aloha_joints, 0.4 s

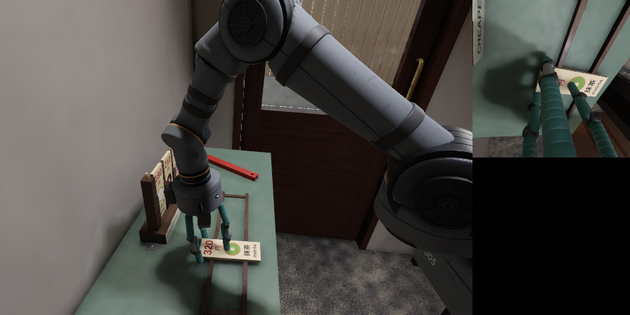R joints 4 21 52 102 -17 40 0, 520 -172 28, -15 0 -99, -48 -88 8, 65. Torso joints 786. Camera 446 254 515, 5 -88 -48, -100 -8 5
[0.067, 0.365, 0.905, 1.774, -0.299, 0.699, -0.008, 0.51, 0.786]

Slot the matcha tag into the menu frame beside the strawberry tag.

[0.068, 0.367, 0.871, 1.795, -0.301, 0.714, -0.017, 0.43, 0.786]
